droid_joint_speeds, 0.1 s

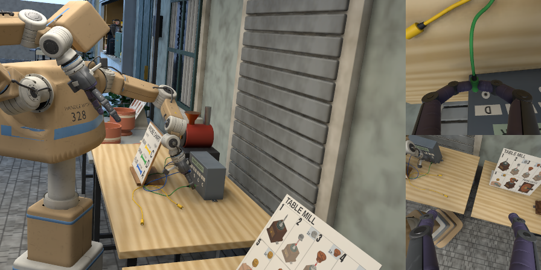R joints 21 125 27 142 -44 36 -134, 289 -260 468, 48 35 -81, 67 -74 7, 126, tips 0 -74 146, 0 74 147. L joints 74 42 -106 101 -59 -46 79, 439 336 57, 45 20 -87, -42 91 0, 7, tips 0 14 130, 0 -9 130. Torso joints 636. Base. Camera 760 -1346 710, -17 96 -23, 98 20 9

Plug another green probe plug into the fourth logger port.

[0.00, 0.00, 0.00, 0.00, 0.00, 0.00, 0.00, 0.00, 0.000, 0.000, 0.000, 0.000, 0.000, 0.000, -0.02, 0.03, 0.08, -0.10, -0.16, 0.07, 0.26, 1.00, 0.000, 0.018, 0.012, 0.000, -0.021, 0.022, 0.000, 0.000, 0.000, 0.00]
